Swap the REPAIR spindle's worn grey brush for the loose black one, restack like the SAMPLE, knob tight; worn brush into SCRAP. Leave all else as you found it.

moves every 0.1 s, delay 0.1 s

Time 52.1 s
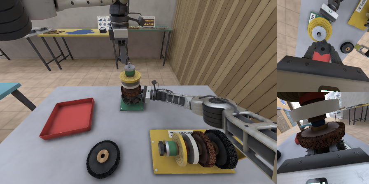C541 R489600365402500518518500598030e568563298 L485545357500600500504500400046e445496299 E500542

L479500476500554500500
L480502477499554500500
R500498500 L481508478499553500500
R500496500500500501500 L483516479500553500500
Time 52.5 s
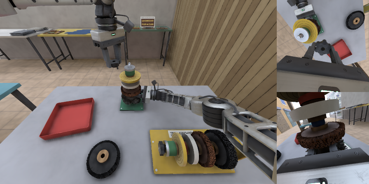C541 R489600365402500518518500598030e568563298 L476546347500600500430500429046e428494295 E500542

R500492500 L484524481500554500500
R500487500 L485531483500554500500e475516496
R500483500 L486536484499554500500e477518496
R500481500 L486539484500554500500e479520497
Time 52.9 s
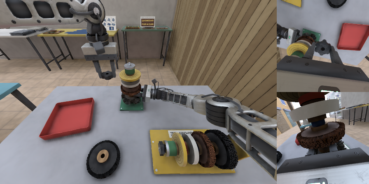C541 R489597365402500518518500598030e571562299 L469557339500600500400500503046e415500293 E500542

R499479500 L487540484500553500500
R500478500 L487539484500553500500
R500478500 L487539485500554500500
R500479500 L487539486500554500500
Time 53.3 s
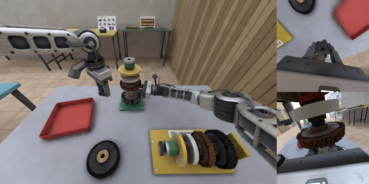C541 R489589365402500518518500598030e576557299 L463575332500600500434500575046e405510291 E500542

R500479500 L489540487500554500500e487519495
R500479500 L492541490500554500500e493516498
R500479500 L495541493500554500500
R500479500 L497541496500553500500
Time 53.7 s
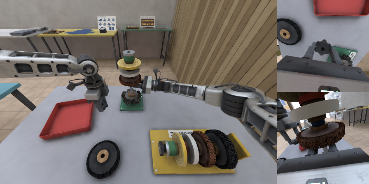C541 R489580365402500518518500598030e580552300 L459593328500600500510500600046e400518290 E500542

R500479500 L498542498500553500500
R500479500 L500542500500551499500
R500479500 L500540500500544499500
R500479500e505487501 L500536500500535500500e508514506
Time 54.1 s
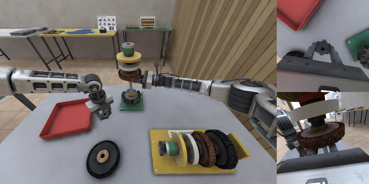C541 R489570365402500518518500598030e584546300 L458614327500600499581500558046e402530292 E500542

R500478499e505486501 L500528500500523500500
R500477500e505486500 L500520500501512500500
R500476500501500501500e504486501 L500513499501505500500
R500474500e505486500 L500507499
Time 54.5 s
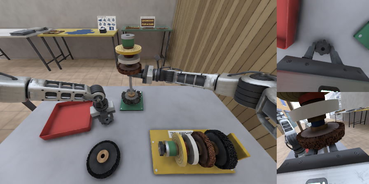C541 R489563365402500518518500598030e585542301 L458624327500600500592500538046e404534293 E500542

R500474500500500501500
R500473500
R500474500
R500475500
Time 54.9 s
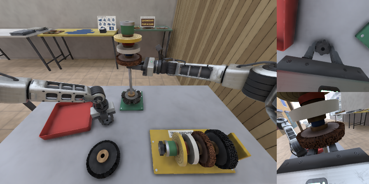C541 R489551365402499518518500598030e587535301 L458625327500600500593500538046e404535294 E500542

R500480499
R500484499
R500488500
R500491500
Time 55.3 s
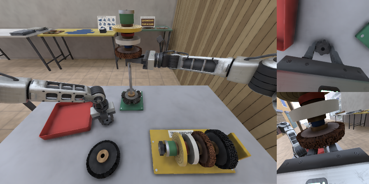C541 R489543365402499518518500598030e588530300 L458625327500600500593500538046e404535294 E500542

hold
hold
hold
L500500500500500500524
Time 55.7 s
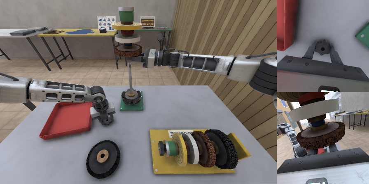C541 R489542365402499518518500598030e588529300 L458625327500600500593500538046e404535294 E500542

hold
hold
hold
L500497500
L500493500
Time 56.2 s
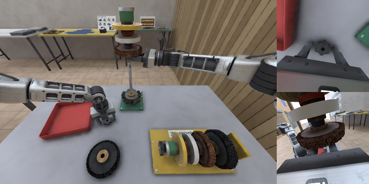C541 R489542365402499518518500598030e588529300 L458625327500600500593500538070e404535294 E500542

L502486501501501500500
L504480502503501500500
L510473505507502501496
L518468509512505502500
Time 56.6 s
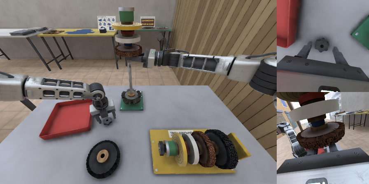C541 R489542365402499518518500598030e588529300 L459619327500600502593499537070e403532293 E500542

L528465514518507503500
L535464519525509504500
L541464522529510506500
L543464523530510507500
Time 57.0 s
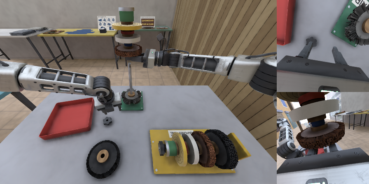C541 R489542365402499518518500598030e588529300 L470604333497596529596495526066e408524296 E500542

L541467526528509507500
L534473530523508507500e539489513
L524480533518506506500
L515487532512503503500
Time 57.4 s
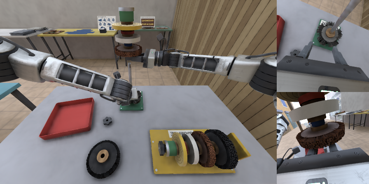C541 R489542365402499518518500598030e588529300 L488590345495576565599498511066e425519303 E500542

L507495526506502502500
L502499519503501501500
L500500512
L499500505
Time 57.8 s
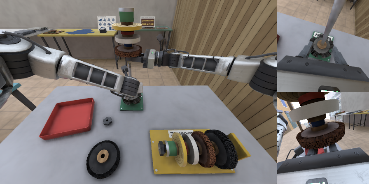C541 R489543365402499518518500598030e588530300 L492587357494567574600500507066e431519305 E500542

hold
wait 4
R500498499
hold
hold
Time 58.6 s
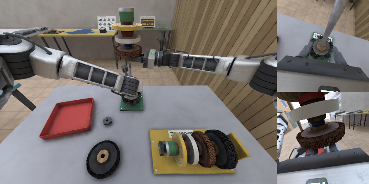C541 R489542365402499518518500598030e588530300 L492587358494567574600500507066e431519305 E500542

R503498499 L500503502
R506498499 L500508506
R510498498 L500515510
R513498497 L500520513
R518498496 L499522514
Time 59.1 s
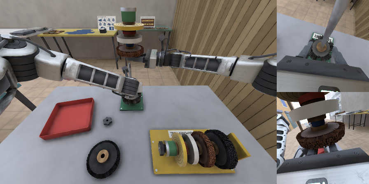C541 R493542364402499518518500598030e592529299 L492592362494567574600500508066e433523306 E500542

R522498496e515493491 L499523512
R526498495e517494490 L500520508
R529498494 L500515504
R530499494 L500509501
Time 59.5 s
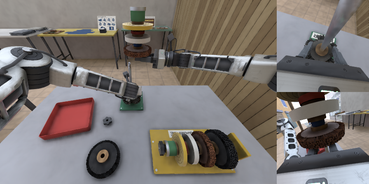C541 R501542363402499518518500598030e597527296 L491600366494567574600500508066e435528306 E500542

R530499494 L500505500500500500473
R530498494 L500502500
R530498494500500500500
R527499495
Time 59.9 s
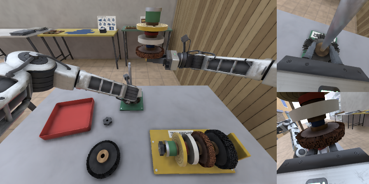C541 R517542360402499518518500598030e607528288 L491603367494567574600500508045e435530306 E500542

R523498496e510497491
R519498497e508496492
R515498497
R510499498
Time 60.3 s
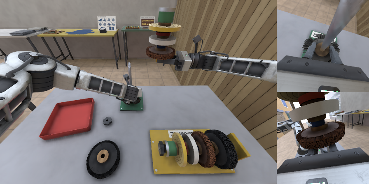C541 R525542358402499518518500598030e610527285 L491603367494567574600500508045e435530306 E500542

R506499498
hold
hold
hold
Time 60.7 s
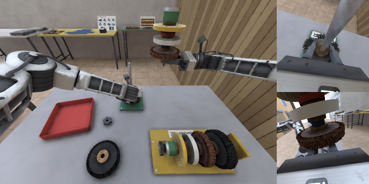C541 R529542358402499518518500598030e612527284 L491603367494567574600500508045e435530306 E500542

L500494500
L500487500
L500474500
L500464499
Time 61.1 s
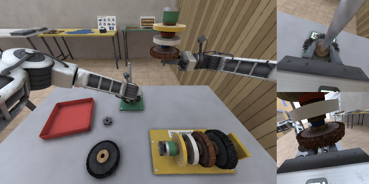C541 R529542358402500518518500598030e612526284 L491600366494567574600500507045e435528306 E500542

L500455500
L500449500
L500446499
L500446500
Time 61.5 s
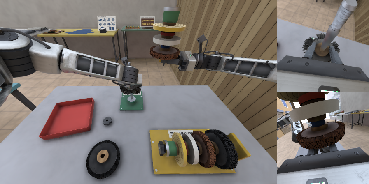C541 R529542358402499518518500598030e612526284 L491579366494567574600500507045e431517304 E500542

L500447500
L500447500500500500500
L500447500
L500448500
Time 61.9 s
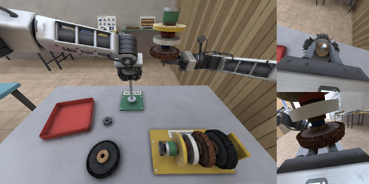C541 R529542358402499518518500598030e612527284 L491556367495567574600500507045e429505301 E500542

L500454500
L500461500e501482492
L497473499500499500500e501486493
L493483497500496500500
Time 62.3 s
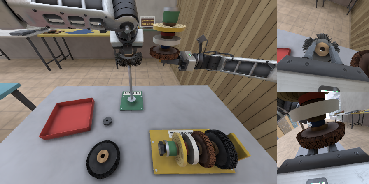C541 R529542358402500518518500598030e612527284 L491537366494567574600500508045e428497297 E500542

L482493493501490500500
L469499489501484500500
L455505484500477500500
L445508480500472500500
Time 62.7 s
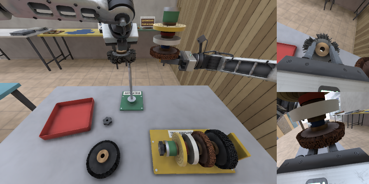C541 R529542358402499518518500598030e612526284 L481535363481567572597500526045e426493294 E500542

L442515478500470500500
L443523478500470500500
L446532479499472500500
L448539480499473500500
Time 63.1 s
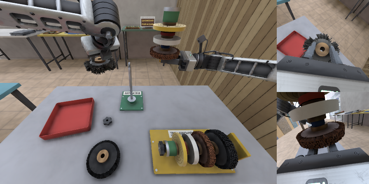C541 R529542358402499518518500598030e612526284 L456543354452567557576499565045e419494292 E500542

L450541480500474501500
L451541480500475501500e485517500
L451541480500475500500
L452541480500475500500
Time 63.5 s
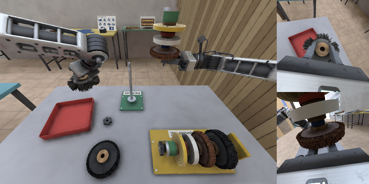C541 R529542358402500518518500598030e612526284 L434561345434567534546500589045e412502292 E500542

L453541480500475500500
L454541480500476500500
L457541480500477500500
L461542482500479500500
